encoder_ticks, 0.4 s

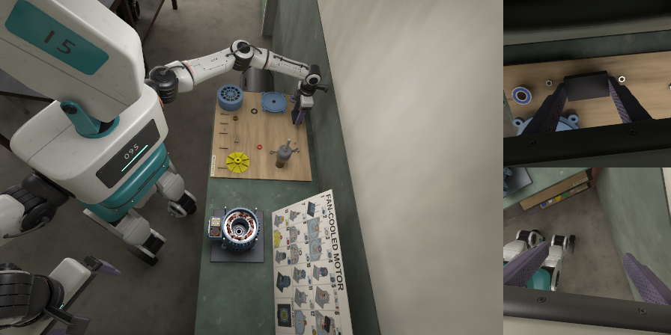R joints -4 122 35 116 -47 99 -139, 309 -315 357, 0 0 -100, 0 -100 0, 128. L joints 77 73 -93 46 97 -77 6, 407 686 31, 0 0 -100, 56 -83 0, 71. Torso joints 376. Base. Camera 556 -174 1019, -17 44 -88, 85 51 9
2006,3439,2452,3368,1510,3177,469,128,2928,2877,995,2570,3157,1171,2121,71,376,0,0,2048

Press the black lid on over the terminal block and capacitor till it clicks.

2007,3438,2452,3368,1510,3177,469,128,2959,2911,1005,2641,3128,1141,2134,63,376,0,0,2048
